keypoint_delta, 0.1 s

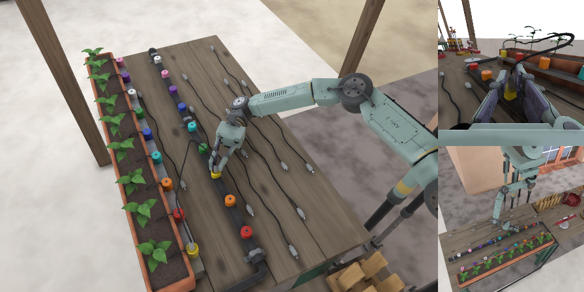R -4 764 553, -36 2 -93, -93 0 36, 16. Base. Camera 841, 0 78 63, 100 0 0

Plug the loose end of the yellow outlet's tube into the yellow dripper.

R500501500505500498495500502 B500500500
